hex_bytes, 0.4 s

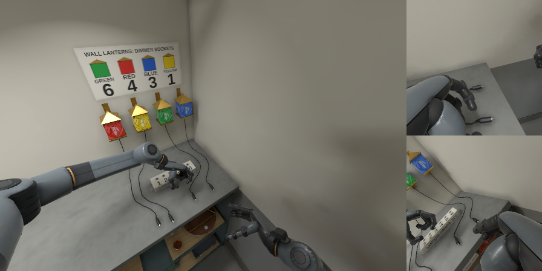R 100 567 251, -93 34 14, 24 26 94, 96, tips 17 -13 122, 29 106 123, 6 107 125, -18 107 121. L -93 580 409, 19 89 -41, -77 -12 -63, 18, tips 17 -22 108, 26 -70 109, 6 -44 75, -13 -40 67. Base. Camera 678, 0 59 80, 100 0 0

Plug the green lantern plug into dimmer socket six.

8008008008008008000008008008008008008008008008008008008007A255DB20800800800CE1800800800800800800800800800800800800800800800
